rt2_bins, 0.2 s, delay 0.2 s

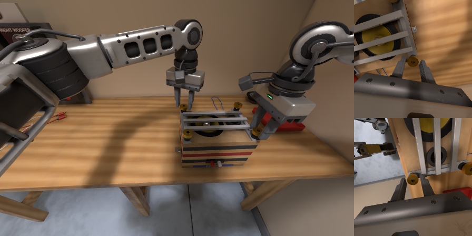R 361 -235 1062, 0 0 -100, 100 5 0, 36. L 487 -26 1063, 0 0 -100, 43 90 0, 36. Base. Head 0 40. Camera 125 0 1303, 77 0 -64, 0 -100 0

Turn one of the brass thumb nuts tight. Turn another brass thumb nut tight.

0 128 128 128 128 128 211 171 128 128 128 128 128 211 171 128 128 128 128 128
